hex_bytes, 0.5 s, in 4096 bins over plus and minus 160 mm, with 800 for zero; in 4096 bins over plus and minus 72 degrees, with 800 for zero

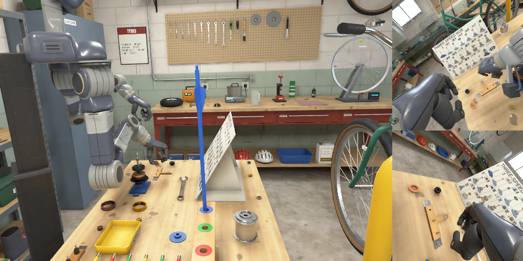R -179 465 1168, 11 99 -10, 83 -4 55, 5, tips 18 32 106, 18 62 108, 6 44 74, -10 41 66, -21 39 60. L -271 301 1320, 3 99 -12, -99 4 10, 5, tips 17 -33 106, 18 -61 108, 7 -44 74, -10 -40 66, -21 -39 60. Base. Camera 1393, -1 26 97, 100 3 0

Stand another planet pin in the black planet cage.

9D37BA8B781D7818BBF198008008008008008008008008008008008008008008005C9AB06A67CA8D9814F32800800800800800800800800800800800800800800800800800800
